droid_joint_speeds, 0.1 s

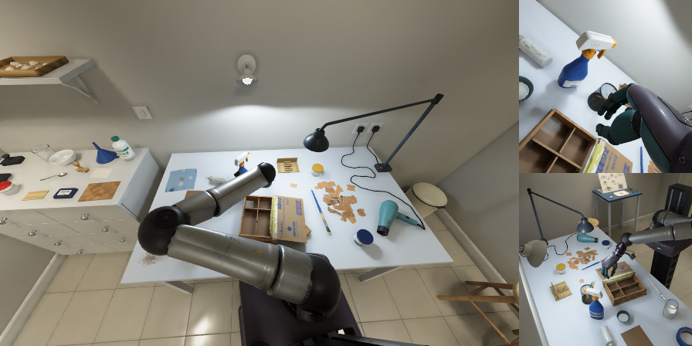R joints -64 71 -80 121 -68 -47 120, 520 26 178, 0 -1 -100, 98 -19 1, 13, tips 15 33 125, 24 61 126, 6 61 126, -10 41 66, -21 39 59. Torso joints 726. Base. Camera 18 139 848, 64 -14 -76, -21 -98 0

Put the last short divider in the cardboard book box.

[0.63, 0.02, 0.03, -0.68, -0.15, -0.14, 0.06, 0.86, 0.000, 0.000, 0.000, 0.000, 0.000, 0.000, 0.000, 0.000, 0.000, 0.000, 0.000, 0.000, 0.000, 0.000, 0.000, 0.002, 0.000, 0.000, 0.00]
